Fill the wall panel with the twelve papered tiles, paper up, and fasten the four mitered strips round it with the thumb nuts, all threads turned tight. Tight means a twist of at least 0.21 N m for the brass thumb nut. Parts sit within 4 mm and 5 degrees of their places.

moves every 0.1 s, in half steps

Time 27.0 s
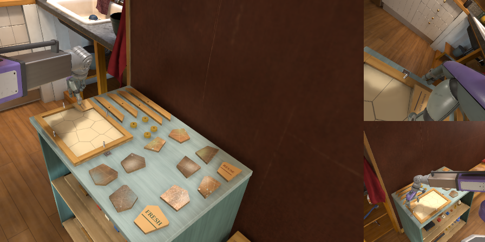C536 R407661495508599489441513579072t515504622i524591623m506591623r491531578l482532570e415602456

R500506496498492499500
hold
hold
hold
R501512498
R501524498
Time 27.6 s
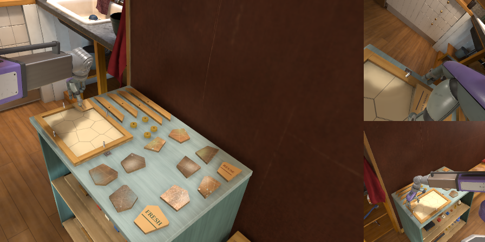C536 R407664495508599489440514579072t515504622i524591623m506591623r491531578l482532570e415604457

R501522498
hold
hold
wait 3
R501500498
R501504498
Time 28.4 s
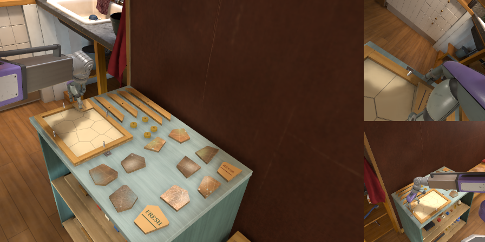C536 R407666495508599489440514579072t515504622i524591623m506591623r491531578l482532570e416606457

R501508498
R500508500
R500506500
R499506497
hold
